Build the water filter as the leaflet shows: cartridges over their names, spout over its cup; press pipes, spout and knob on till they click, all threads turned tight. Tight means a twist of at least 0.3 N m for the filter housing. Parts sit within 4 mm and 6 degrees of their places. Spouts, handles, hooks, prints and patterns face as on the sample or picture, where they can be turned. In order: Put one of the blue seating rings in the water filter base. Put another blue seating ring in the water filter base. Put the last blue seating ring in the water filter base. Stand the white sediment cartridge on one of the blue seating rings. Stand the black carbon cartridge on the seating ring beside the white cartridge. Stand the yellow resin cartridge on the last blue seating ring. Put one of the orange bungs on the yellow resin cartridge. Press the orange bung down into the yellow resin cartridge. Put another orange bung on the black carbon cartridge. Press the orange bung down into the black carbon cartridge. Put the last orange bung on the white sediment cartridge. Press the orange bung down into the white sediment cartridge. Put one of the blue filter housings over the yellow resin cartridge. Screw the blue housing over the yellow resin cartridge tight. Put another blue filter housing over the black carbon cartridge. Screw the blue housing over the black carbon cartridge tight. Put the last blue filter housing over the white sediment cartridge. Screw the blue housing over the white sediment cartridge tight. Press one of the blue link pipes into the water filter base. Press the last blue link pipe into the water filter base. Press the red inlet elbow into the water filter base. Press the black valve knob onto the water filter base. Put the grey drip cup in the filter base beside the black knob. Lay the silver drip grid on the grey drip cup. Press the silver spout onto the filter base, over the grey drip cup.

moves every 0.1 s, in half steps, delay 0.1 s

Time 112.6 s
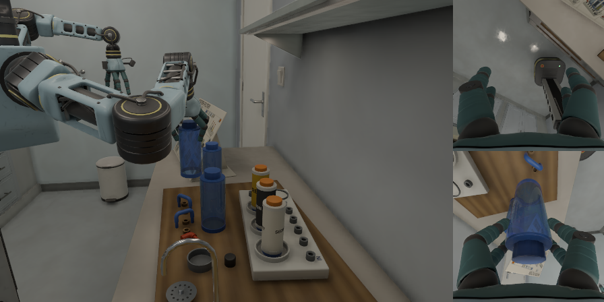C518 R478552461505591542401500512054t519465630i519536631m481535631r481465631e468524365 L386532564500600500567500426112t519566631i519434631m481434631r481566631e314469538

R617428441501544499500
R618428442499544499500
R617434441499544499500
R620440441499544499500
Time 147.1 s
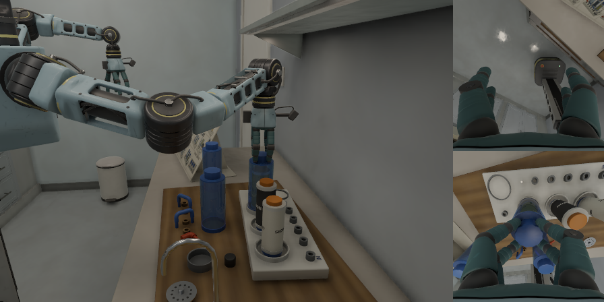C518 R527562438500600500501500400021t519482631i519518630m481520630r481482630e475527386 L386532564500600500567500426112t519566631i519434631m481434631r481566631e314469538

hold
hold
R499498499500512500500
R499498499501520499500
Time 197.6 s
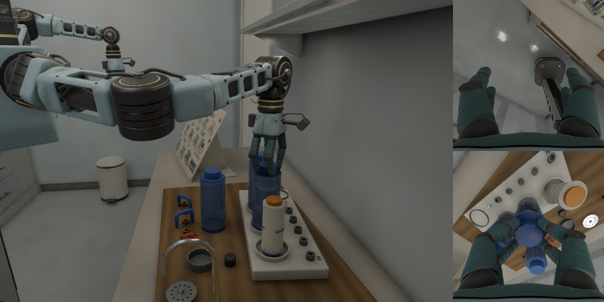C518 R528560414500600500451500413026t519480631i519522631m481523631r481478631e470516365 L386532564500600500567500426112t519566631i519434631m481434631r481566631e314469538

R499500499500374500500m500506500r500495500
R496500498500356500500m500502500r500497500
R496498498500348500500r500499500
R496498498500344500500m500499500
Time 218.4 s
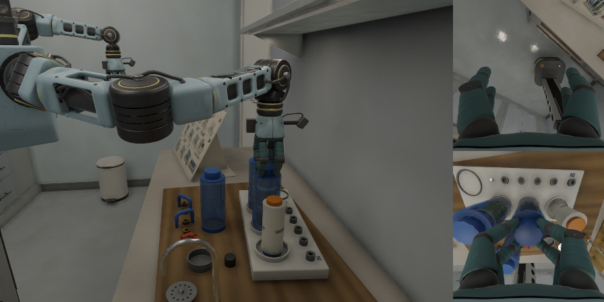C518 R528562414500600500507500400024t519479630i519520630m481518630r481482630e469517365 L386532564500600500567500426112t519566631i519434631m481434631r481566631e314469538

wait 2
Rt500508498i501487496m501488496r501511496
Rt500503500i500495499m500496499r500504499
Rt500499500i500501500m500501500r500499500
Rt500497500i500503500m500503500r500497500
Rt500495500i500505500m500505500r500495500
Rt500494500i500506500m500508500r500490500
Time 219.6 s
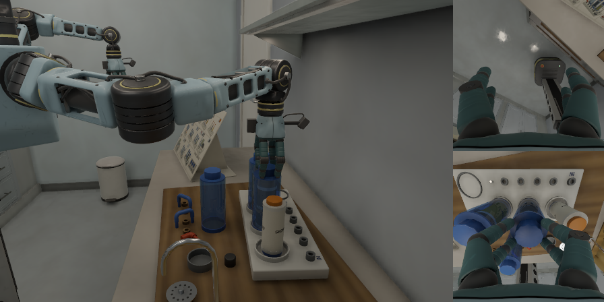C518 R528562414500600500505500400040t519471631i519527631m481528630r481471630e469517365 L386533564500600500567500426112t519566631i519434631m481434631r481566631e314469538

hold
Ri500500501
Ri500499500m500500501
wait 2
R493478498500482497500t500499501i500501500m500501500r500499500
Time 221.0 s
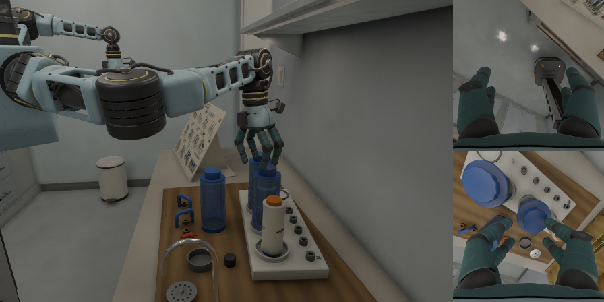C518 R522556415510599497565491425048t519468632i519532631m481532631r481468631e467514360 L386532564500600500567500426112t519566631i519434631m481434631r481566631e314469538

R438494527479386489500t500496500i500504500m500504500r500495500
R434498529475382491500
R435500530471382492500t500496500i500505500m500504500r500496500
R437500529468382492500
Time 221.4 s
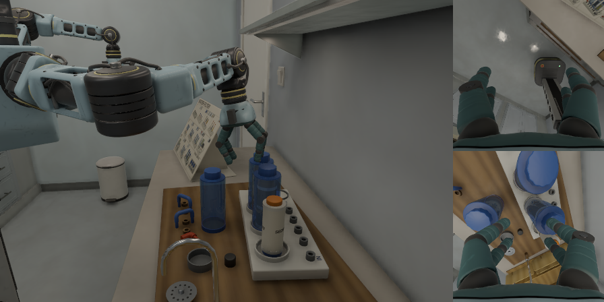C518 R513555419520598494595479479056t519464631i519536631m481536631r481464631e464512356 L386532564500600500567500426112t519566631i519434631m481434631r481566631e314469538

R437500529463382493500t500496500i500505500m500505500r500496500
R437502526462386494500
R438504525462392494500t500496500i500504500m500505500r500495500
R445502521463402496500
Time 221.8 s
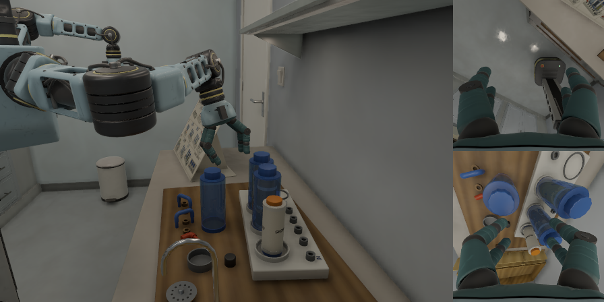C518 R504556423529595490587478544064t519460631i519540631m481540631r481460631e464512356 L386532564500600500567500426112t519566631i519434631m481434631r481566631e314469538

R453496517465412497500
R460490515466420499500
R463490513466424499500t500498500i500502500m500502500r500499500
R471508510472438499500r500499500
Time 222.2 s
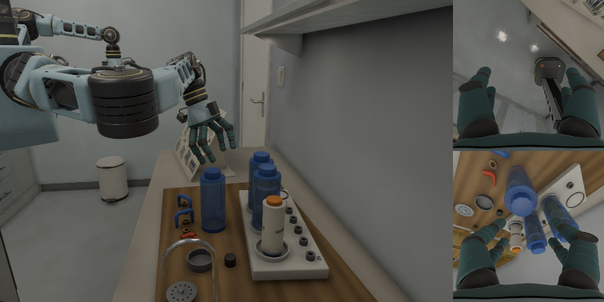C518 R496555426537592488554489583069t519457631i519542631m481543631r481457631e465513357 L386532564500600500567500426112t519566631i519434631m481434631r481566631e314469538

R479526506477452499500m500501500
R489530502486472499500
hold
hold
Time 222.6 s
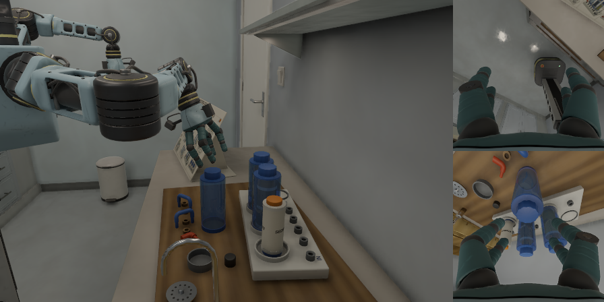C518 R493558428540591487531500595072t519456631i519544631m481544631r481457631e466514359 L386532564500600500567500426112t519566631i519434631m481434631r481566631e314469538

hold
hold
R497526497501500501500
R496554496501498501500
R496582496
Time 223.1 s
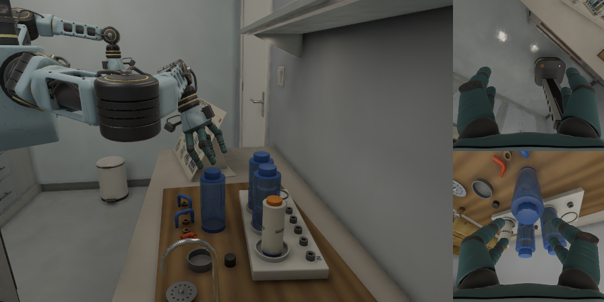C518 R493560428540591487530500595072t519456631i519544631m481544631r481457631e466515359 L386532564500600500567500426112t519566631i519434631m481434631r481566631e314469538

R496596496
R497600497e501516504
R497598497
R497582500
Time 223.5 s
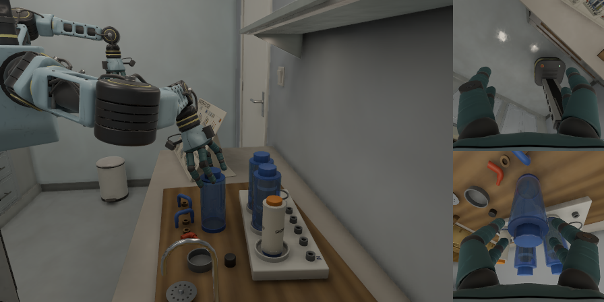C518 R493574427540591487530500596072t519456631i519544631m481544631r481457631e465517358 L386532564500600500567500426112t519566631i519434631m481434631r481566631e314469538

R496564498
R497538500
hold
hold
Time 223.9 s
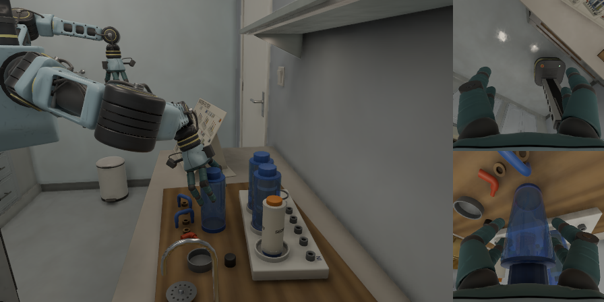C518 R493585427540591487529500596072t519456631i519544631m481544631r481457631e466520359 L386532564500600500567500426112t519566631i519434631m481434631r481566631e314469538

Rt500505500i500495500m500495500r500505500
Rt500511500i500489500m500489500r500511500
Ri500488500m500488500r500511500
Rt500500499i500499500m500499500r500501500
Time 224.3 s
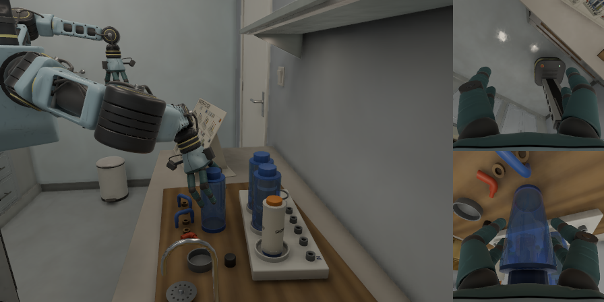C518 R493586427540591488529500596064t519460632i519540631m481540631r481460631e466520359 L386532564500600500567500426112t519566631i519434631m481434631r481566631e314469538

Rt500507499i500487498m500488498r500512498
Rt500516496i500475494m500475494r500526494
Rt500522495i500466490m500466490r500534490
Rm500468491
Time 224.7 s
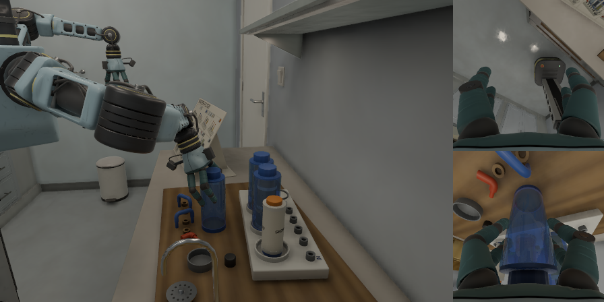C518 R493586427540591488529500596055t519464631i519536631m481535631r481464631e466520359 L386532564500600500567500426112t519566631i519434631m481434631r481566631e314469538

hold
hold
R503468489501490499500
R512436475500474497500
R527406447500442497500
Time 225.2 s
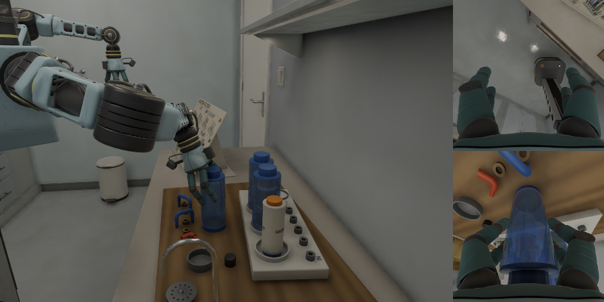C518 R494584427540591489527500596054t519465630i519535631m481535631r481465631e465519359 L386533564500600500567500426112t519566631i519434631m481434631r481566631e314469538

R538392421500414497500
R547382407500402497500
R550376404500400497500e360392411
R552370409500400497500
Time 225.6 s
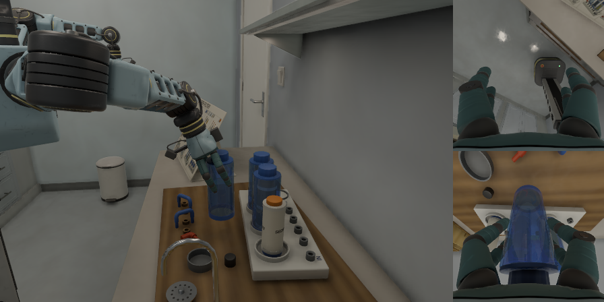C518 R500568416542591507484500599054t519465630i519535631m481535631r481465631e452502344 L386532564500600500567500426112t519566631i519434631m481434631r481566631e314469538

R553370410501398499500
R554374409501402499500
R559384407503404497500
R590406411503394497500
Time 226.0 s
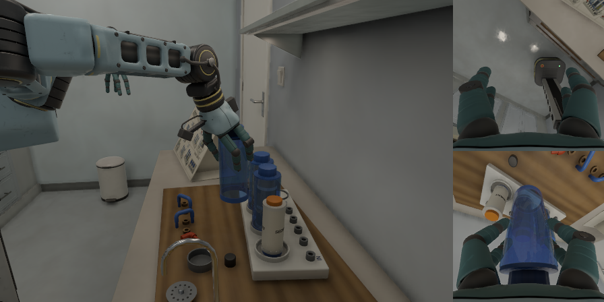C518 R508548402532591527436500577054t519465630i519535631m481535631r481465631e435493336 L386533564500600500567500426112t519566631i519434631m481434631r481566631e314469539

R619432420503384497500
R617478444501394499500
R589522469500416500500
R548538491497448500500
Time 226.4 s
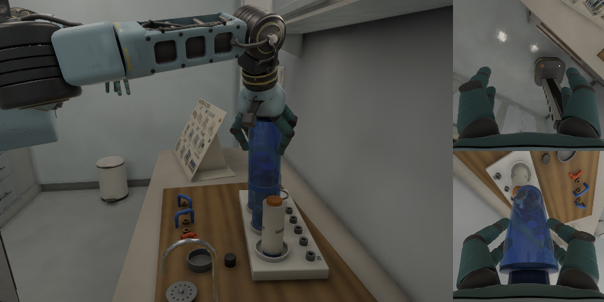C518 R525538389512590542404499529054t519465630i519535631m481535631r481465631e445500339 L386532564500600500567500426112t519566631i519434631m481434631r481566631e314469539

R518526499
hold
hold
hold
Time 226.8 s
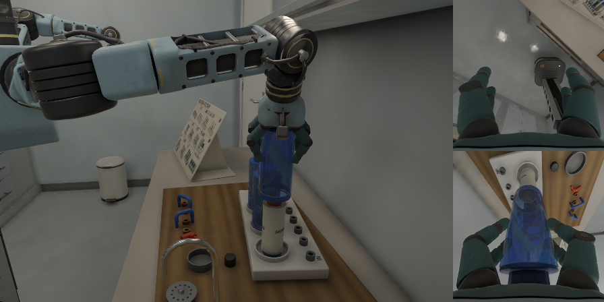C518 R529542389505590543401499512054t519465630i519535631m481535631r481465631e453504345 L386532564500600500567500426112t519566631i519434631m481434631r481566631e314469538

hold
hold
R499512501494500500500
R497528503492500500500
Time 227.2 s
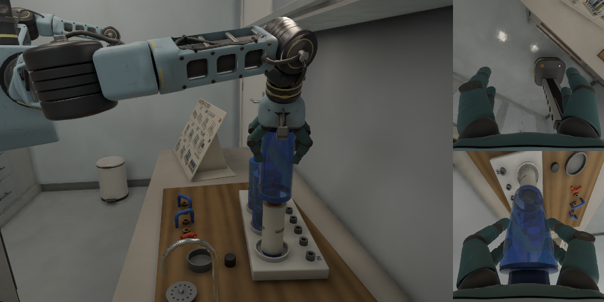C518 R529543389505591542401499512054t519465630i519535631m481535631r481465631e453504345 L387532564500600500567500426112t519566631i519434631m481434631r481566631e314469539

R497546503492500500500
R497560503
R497580500
R497594500
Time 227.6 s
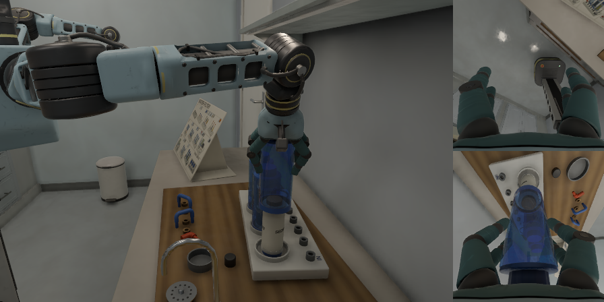C518 R529551389505592538401500512054t519465630i519535631m481535631r481465631e454504345 L386532564500600500567500426112t519566631i519434631m481434631r481566631e314469539

R496606498
R496604498
R496588498
R496566498
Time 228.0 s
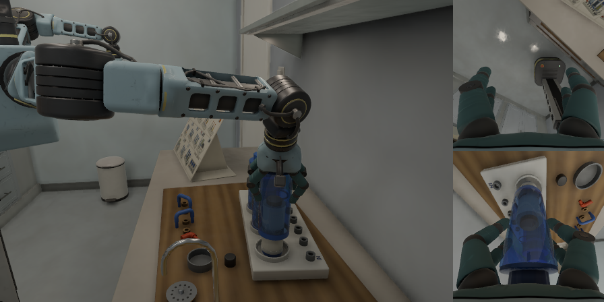C518 R529567389504592539401500512054t519465630i519535631m481535631r481465631e454505345 L386532564500600500567500426112t519566631i519434631m481434631r481566631e314469539

R497546497
R496532498
R497520500
hold
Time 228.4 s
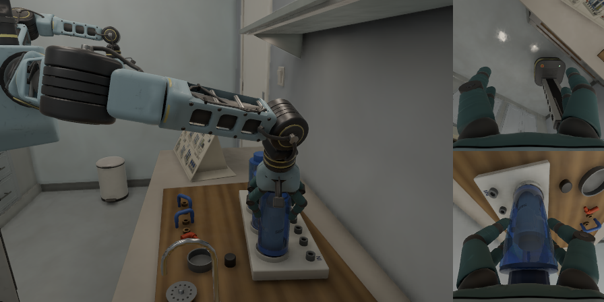C518 R529575389505592538401500512054t519465630i519535631m481535631r481465631e455506346 L386532564500600500567500426112t519566631i519434631m481434631r481566631e314469539

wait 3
R499498499
hold
hold
Rt499518497i501467491m501468491r501532491
R499500499t499516498i501472493m501472493r501528493
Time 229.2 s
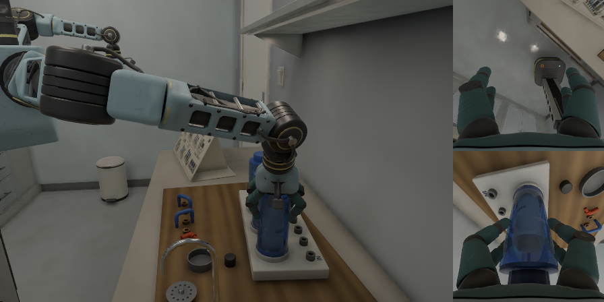C518 R529576389505592538401500512054t519465630i519536631m481535631r481465631e455506346 L386532564500600500567500426112t519566631i519434631m481434631r481566631e314469539

Rt500507499i500488498m500488498r500512498
R500500500t500499500i500501500m500501500r500499500
Rt500497500i500503500m500503500r500497500
Rt500495500i500504500m500504500r500495500
Ri500503500m500503500
Ri500503500
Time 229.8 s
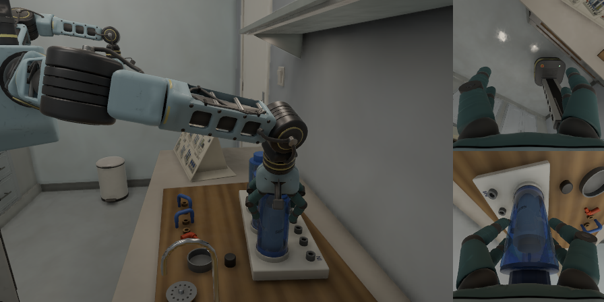C518 R529576389505592538401500512062t520462630i519539631m481539631r481461631e455506347 L386532564500600500567500426112t519566631i519434631m481434631r481566631e314469539

hold
Rt500499500i500501500
hold
Rt499499500
Rt499500501
Rt499500501
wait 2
R497466500
R496432498i500499500
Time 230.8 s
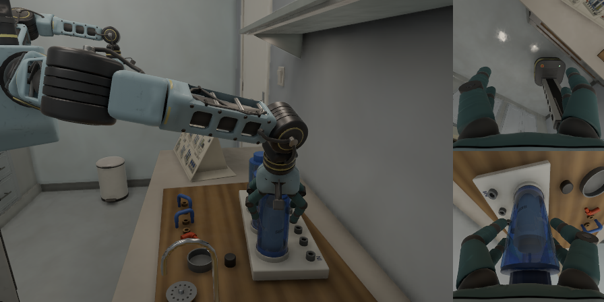C518 R529576389505592538401500512066t519459631i519541631m481540631r481460631e455506347 L386532564500600500567500426112t519566631i519434631m481434631r481566631e314469539

R494400497499504501500
R495386494497508503500m500499500r500501500
R493378490496508504500t500504500i500493500m500493500r500508500
R491380484493514507500i500496500m500496500r500504500
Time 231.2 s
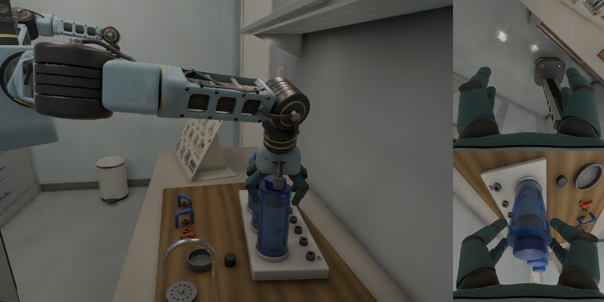C518 R529564389505593538401500514065t519459631i519541631m481540631r481460631e454504345 L386532564500600500567500426112t519566631i519434631m481434631r481566631e314469539

R486408467477542516500t500507499i500489499m500490499r500510499
R483448461461574525500t500504500i500496500m500497500r500502500
R493506493447600528500t500507499i500490499m500490499r500511499
R506552536444604525500t500501500i500500501m500500501r500500501
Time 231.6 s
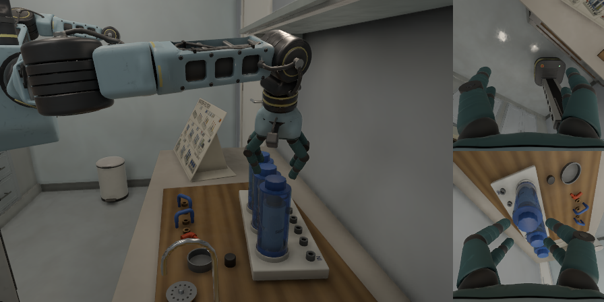C518 R528548384504596527405495532051t519465631i519533631m481533630r481467630e453503345 L386532564500600500567500426112t519566631i519434631m481434631r481566631e314469539

R512570551457580515500t500501500
R511564541
R504542519r500498500
hold
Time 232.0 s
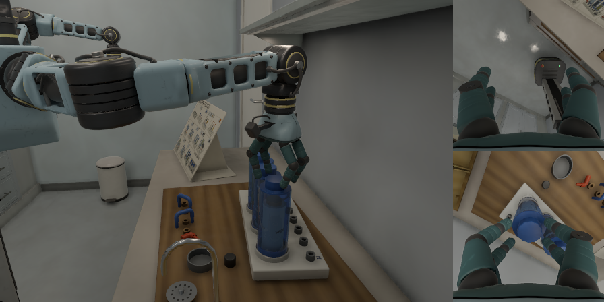C518 R529557389500600501431499572048t519467631i519532631m481532631r481468631e461509352 L387533564500600500567500426112t519566631i519434631m481434631r481566631e314469539

hold
hold
hold
hold
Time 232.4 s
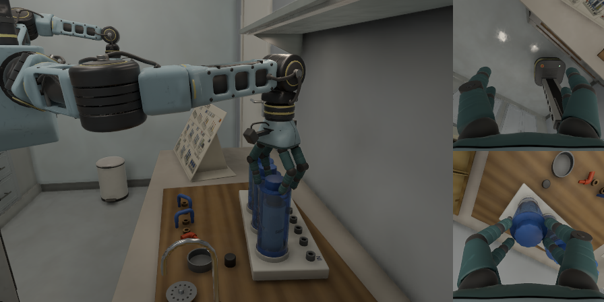C518 R529559389500600500433500574049t519468631i519532632m481532631r481467631e462510353 L386532563500600500567500426112t519566631i519434631m481434631r481566631e314469538

R499498501
Rt500506500i500493500m500494500r500506500
R497496500500502500500t500512500i500487500m500488500r500512500
R497498500500504500500t500512500m500487500r500512500
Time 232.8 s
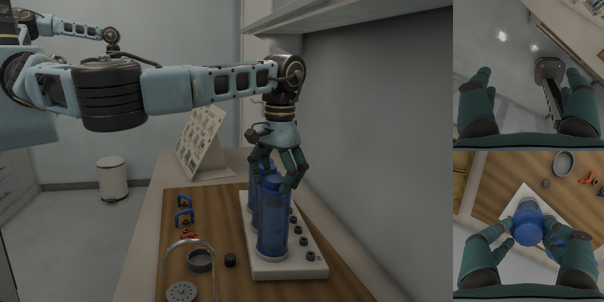C518 R529560390500600500432500574047t519468631i519532632m481532631r481468631e462510353 L386532564500600500567500426112t519566631i519434631m481434631r481566631e314469538

R499498501500506500500t500505500i500498499m500495499r500505500
R500500500499506499500t500499499i500494497m500497498r500502498
R500500500499508499500t500500499i500491497m500497498r500503498
R497498500500512500500t500507498i500487497m500490497r500510497
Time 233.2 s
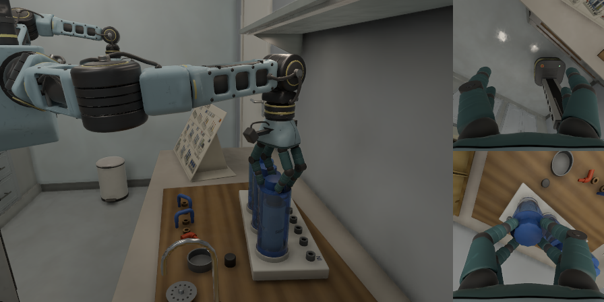C518 R529559390500600500434500575031t519477631i519525631m481522631r481477631e462510353 L386532564500600500567500426112t519566631i519434631m481434631r481566631e314469539

R496498498500520500500i500488498m500490498r500510498
R497498500500532500500t500508498i500488497m500490498r500510498
R497498500500554500500t500509498i500487496m500490497r500510497
R497498500500578500500
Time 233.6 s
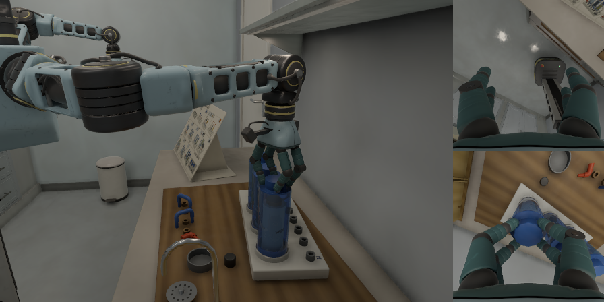C518 R529560390500600500442500581026t519478630i519521631m481519630r481481630e462510353 L386532564500600500567500426112t519566631i519434631m481434631r481566631e314469538

R497498500500606500500
R497498500500628500500i500486495m500489496r500511496
R497498500500644500500t500510497i500484495m500487496r500513496
R497498500500650500500t500511497i500482494m500485495r500515495
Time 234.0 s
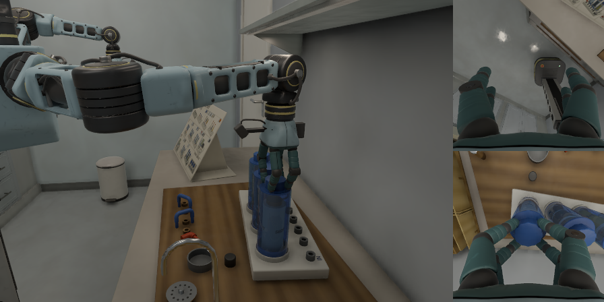C518 R529560390500600500489500599026t519479630i519521631m481519630r481481630e462510353 L386532564500600500567500426112t519566631i519434631m481434631r481566631e314469538

R496498501501654499500t500512496i500481493m500485494r500516494
R496498501501654499500
R496498501501654499500
R496498501500654500500
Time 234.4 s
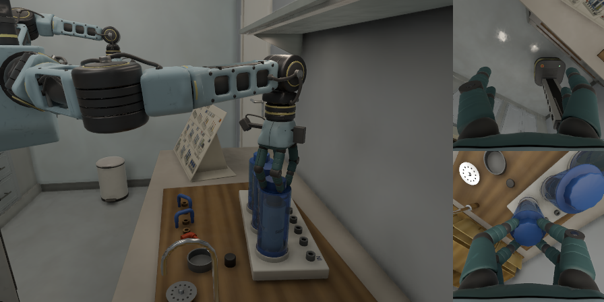C518 R529560389500600500566500575025t519479630i519520631m481518630r481481630e462510353 L386532564500600500567500426112t519566631i519434631m481434631r481566631e314469539

R497498503500654500500
R497498503500654500500
R497498503501654499500
R497498503501654499500
